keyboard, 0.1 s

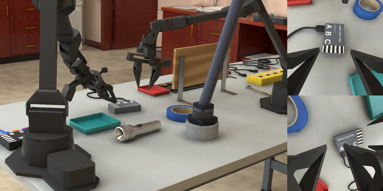R 14 441 1586, -16 98 -12, -96 -19 -22, 36. L -101 478 1546, 59 76 28, 43 0 -90, 66. Camera 531, 1 29 96, 100 -3 0

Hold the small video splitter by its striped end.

R> a2 f10 w16 i1 e1 l3
